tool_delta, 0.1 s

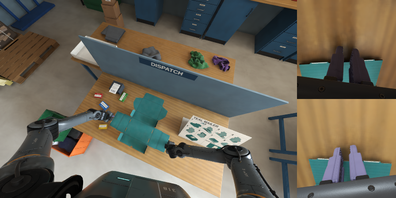R 185 998 -65, 6 99 14, -28 15 -95, 16. L -367 998 192, 7 99 14, 53 -15 83, 16. Base. Head 10 69. Camera 1813, 0 93 36, 100 0 0

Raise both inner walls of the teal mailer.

R492500492515500509501 L492500492484499493501 B500500500
